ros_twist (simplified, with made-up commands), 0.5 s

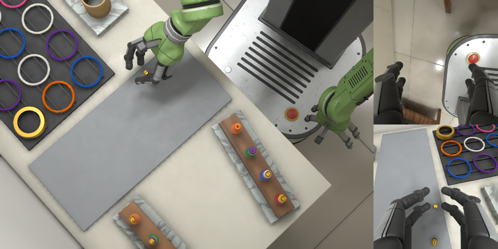R 399 -236 839, 59 -23 -77, -37 -93 -1, 22, tips 18 -19 147, 18 19 147, -18 19 147, -18 -19 146. L 139 239 393, -2 20 -98, 0 -98 -20, 126, tips 18 74 147, 18 -74 147, -18 -74 147, -18 74 147. Base. Camera 589 38 2146, -11 -9 -99, -59 81 0

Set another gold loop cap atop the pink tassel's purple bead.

right_twist: {linear: {x: 0.002, y: 0.004, z: -0.025}, angular: {x: 0.00, y: 0.00, z: 0.00}}
right_gripper: {position: 0.022}
right_thumb: {thumb_x: 0.000, thumb_y: 0.000, thumb_z: 0.000}
right_index: {index_x: 0.000, index_y: 0.000, index_z: 0.000}
right_middle: {middle_x: 0.000, middle_y: 0.000, middle_z: 0.000}
right_ring: {ring_x: 0.000, ring_y: 0.000, ring_z: 0.000}
left_twist: {linear: {x: 0.000, y: 0.000, z: 0.000}, angular: {x: 0.00, y: 0.00, z: 0.00}}
left_gripper: {position: 0.126}
left_thumb: {thumb_x: 0.000, thumb_y: 0.000, thumb_z: 0.000}
left_index: {index_x: 0.000, index_y: 0.000, index_z: 0.000}
left_middle: {middle_x: 0.000, middle_y: 0.000, middle_z: 0.000}
left_ring: {ring_x: 0.000, ring_y: 0.000, ring_z: 0.000}
cmd_vel: {linear: {x: 0.000, y: 0.000}, angular: {z: 0.000}}
